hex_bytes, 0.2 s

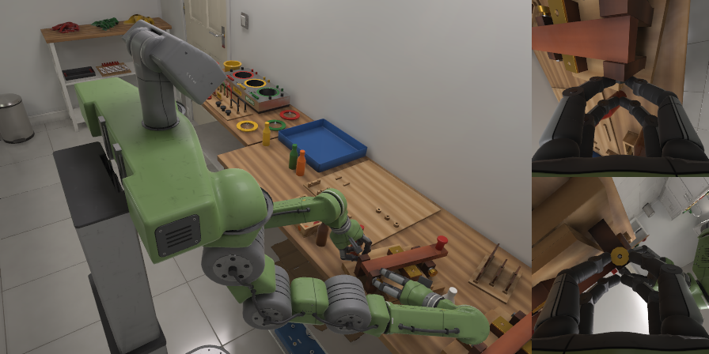R 368 856 695, -51 35 79, -77 -58 -25, 21, tips 18 -19 146, 18 18 147, -18 7 144, -18 -7 144. L 318 868 803, 49 86 15, -82 51 -27, 9, tips 18 12 146, 18 -13 146, -18 -7 146, -18 4 146. Base. Camera 961, 2 59 80, 100 -4 0

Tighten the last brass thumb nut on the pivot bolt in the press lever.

80381D8058B17F16C7D1F8007D18088008428088008228078007E0807800800800800800800FFF800800800800800800800800800800800800800800800
